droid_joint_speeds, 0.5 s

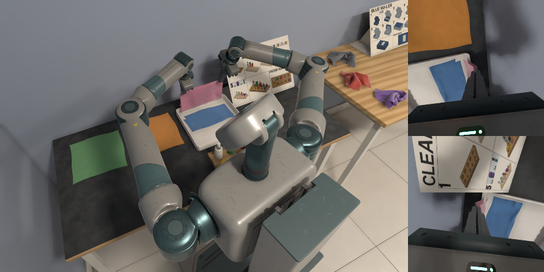R joints 89 61 -79 101 -105 80 -40, 696 -415 973, 42 0 -91, -89 18 -42, 3. L joints 96 -8 -90 62 -104 75 -30, 737 -208 973, 39 -17 -90, 89 -18 42, 2. Torso joints 634. Base. Camera -184 315 1810, 55 -38 -75, -60 -80 -4

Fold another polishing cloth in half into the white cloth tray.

[-0.11, 0.07, -0.03, 0.14, -0.10, -0.11, 0.10, 0.97, -0.07, 0.06, -0.07, 0.19, -0.11, -0.05, 0.17, 0.97, 0.000, 0.000, 0.000, 0.000]
